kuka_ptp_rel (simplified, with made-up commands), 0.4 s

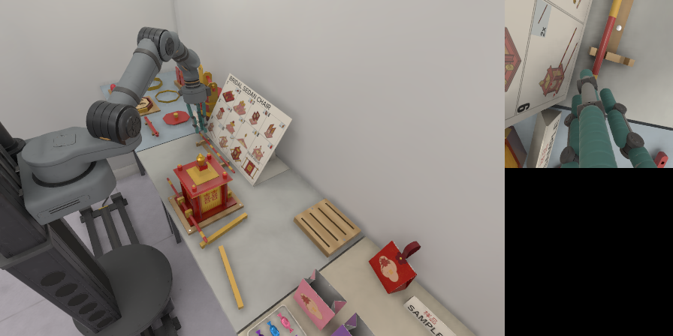R joints 11 -51 59 71 -29 67 59, 571 204 798, -1 -20 -98, -53 -83 17, 28. Torso joints 719. Base. Camera 146 -699 1505, 46 55 -70, 80 -60 5

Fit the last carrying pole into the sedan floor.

PTP_REL {A1 1.22, A2 -0.83, A3 2.98, A4 0.35, A5 1.29, A6 -4.35, A7 2.06}
